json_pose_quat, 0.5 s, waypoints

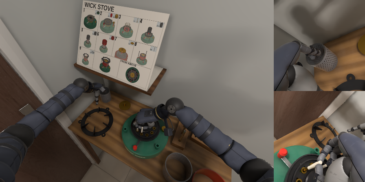R 447 47 171, 0 10 -99, -2 99 10, 0, tips 17 36 106, 19 54 108, 6 44 68, -10 41 61, -21 40 55. L 644 347 132, 0 0 -100, -100 4 0, 94, tips 15 8 124, 24 -102 126, 6 -102 126, -10 -40 66, -22 -39 60. Base. Camera 129 15 770, 68 12 -72, 18 -98 0
{"right": {"position": [0.447, 0.047, 0.171], "rotation": [0.002, 0.010, -0.999, -0.051], "gripper": 0.000, "thumb": [0.017, 0.036, 0.106], "index": [0.019, 0.054, 0.108], "middle": [0.006, 0.044, 0.068], "ring": [-0.010, 0.041, 0.061], "little": [-0.021, 0.040, 0.055]}, "left": {"position": [0.644, 0.347, 0.132], "rotation": [0.000, 0.693, -0.721, 0.001], "gripper": 0.094, "thumb": [0.015, 0.008, 0.124], "index": [0.024, -0.102, 0.126], "middle": [0.006, -0.102, 0.126], "ring": [-0.010, -0.040, 0.066], "little": [-0.022, -0.039, 0.060]}, "base": [0.000, 0.000, 0.000]}

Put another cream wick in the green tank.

{"right": {"position": [0.447, 0.046, 0.165], "gripper": 0.001, "thumb": [0.017, 0.037, 0.106], "index": [0.020, 0.051, 0.107], "little": [-0.021, 0.040, 0.056]}, "left": {"thumb": [0.015, 0.008, 0.125], "index": [0.024, -0.101, 0.126], "middle": [0.006, -0.102, 0.125], "ring": [-0.011, -0.040, 0.066], "little": [-0.021, -0.039, 0.060]}}
